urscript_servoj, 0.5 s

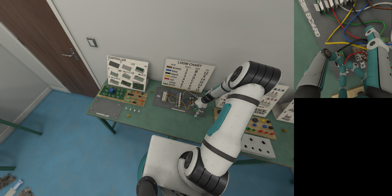R joints 15 49 105 22 22 36, 579 -106 899, 13 11 -99, 31 -95 -6, 2, tips 0 -8 132, 89 -29 146, 6 7 133, -6 8 133, -100 -32 140. Torso joints 827. Base. Camera 12 204 1761, 53 14 -83, 25 -97 0
servoj([0.2693, 0.8584, 1.8335, 0.3845, 0.3799, 0.6352])
rq_move(252)
set_thumb([0.000, -0.008, 0.132])
set_index([0.089, -0.029, 0.146])
set_middle([0.006, 0.007, 0.133])
set_ring([-0.006, 0.008, 0.133])
set_little([-0.100, -0.032, 0.140])
set_torso([0.827])
set_base([0.000, 0.000, 0.0000])

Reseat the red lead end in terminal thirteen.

servoj([0.2680, 0.8844, 1.8181, 0.3939, 0.3717, 0.6264])
rq_move(254)
set_thumb([0.000, 0.006, 0.119])
set_index([0.089, -0.029, 0.145])
set_middle([-0.003, -0.004, 0.121])
set_ring([0.003, -0.004, 0.120])
set_little([-0.100, -0.033, 0.140])
set_base([0.000, 0.000, -0.0001])
